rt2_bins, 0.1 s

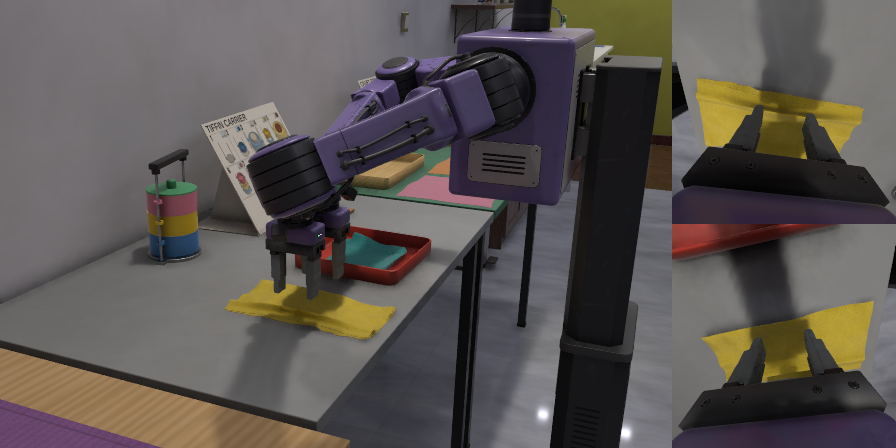R 395 50 66, -1 0 -100, -100 3 1, 55. L 398 157 66, 0 -1 -100, 100 -3 0, 56. Base. Camera -155 1262 577, 38 -88 -30, -92 -40 1

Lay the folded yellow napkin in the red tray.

0 128 128 128 129 127 129 106 128 128 127 128 128 128 103 128 128 128
